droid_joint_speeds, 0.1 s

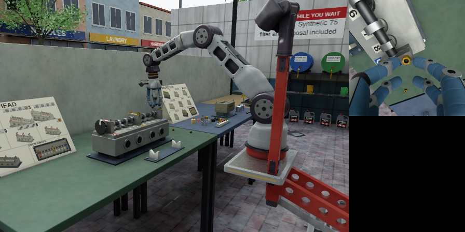R joints 8 42 70 -4 70 19, 951 -105 206, -3 -6 -100, 90 -43 0, 19, tips 19 -18 147, 18 17 147, -18 17 146, -18 -16 146. Torso joints 391. Base. Camera 56 1088 441, 53 -83 -20, -84 -54 2

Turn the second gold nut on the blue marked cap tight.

[0.01, 0.01, -0.02, 0.05, -0.12, -2.28, 0.85, 0.000, 0.000, 0.000, 0.000, 0.000, 0.000, 0.000, 0.000, 0.000, 0.000, 0.000, 0.000, 0.000, 0.000, 0.000, 0.00]
